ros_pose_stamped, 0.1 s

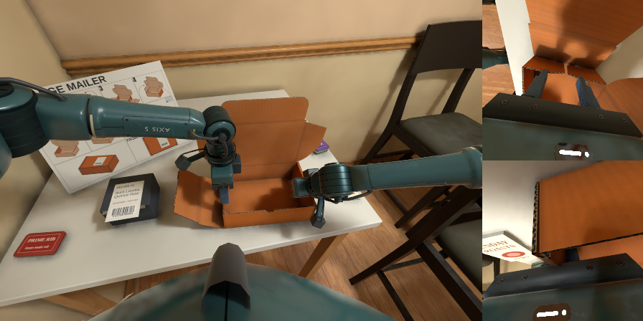R 467 -202 22, 52 4 -86, -5 100 1, 11. L 440 24 79, 0 0 -100, 100 6 0, 55. Base. Head -3 46. Camera 106 -4 527, 70 -4 -71, -5 -100 0
right_pose: {position: {x: 0.4673, y: -0.2017, z: 0.0220}, orientation: {x: -0.025, y: 0.963, z: 0.012, w: 0.269}}
right_gripper: {position: 0.0111}
left_pose: {position: {x: 0.4399, y: 0.0245, z: 0.0786}, orientation: {x: 0.687, y: 0.726, z: -0.002, w: 0.002}}
left_gripper: {position: 0.0554}
base: {forward: 0.0000, left: 0.0000, turn_left: 0.000}
head: {pan: -0.051, tilt: 0.798}

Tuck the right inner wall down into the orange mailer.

right_pose: {position: {x: 0.4686, y: -0.2016, z: 0.0239}, orientation: {x: -0.022, y: 0.961, z: 0.006, w: 0.277}}
right_gripper: {position: 0.0082}
left_pose: {position: {x: 0.4428, y: 0.0247, z: 0.0696}, orientation: {x: 0.687, y: 0.726, z: 0.002, w: 0.004}}
left_gripper: {position: 0.0553}
base: {forward: 0.0000, left: -0.0001, turn_left: 0.000}
